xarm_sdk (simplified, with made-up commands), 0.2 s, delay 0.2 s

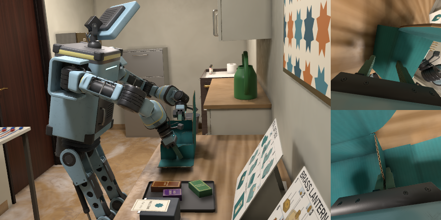R 470 -103 20, 47 2 -88, 6 -100 1, 2. L 436 165 89, 3 -72 -70, 4 -70 72, 59. Base. Camera 725 -1727 612, -19 96 -21, 98 18 -6
right.set_servo_cartesian([469.9, -102.6, 19.6, 179.6, -27.8, 3.7])
right.set_gripper_position(19)
left.set_servo_cartesian([436.1, 165.4, 88.7, 134.3, 0.7, 2.9])
left.set_gripper_position(460)
base.move(0.0, 0.0, 0.0)

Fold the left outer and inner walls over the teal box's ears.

right.set_servo_cartesian([469.8, -101.5, 16.0, 178.9, -28.3, 4.2])
right.set_gripper_position(0)
left.set_servo_cartesian([435.1, 127.6, 81.6, 146.1, -6.1, 2.6])
left.set_gripper_position(461)
base.move(0.0, 0.1, 0.0)
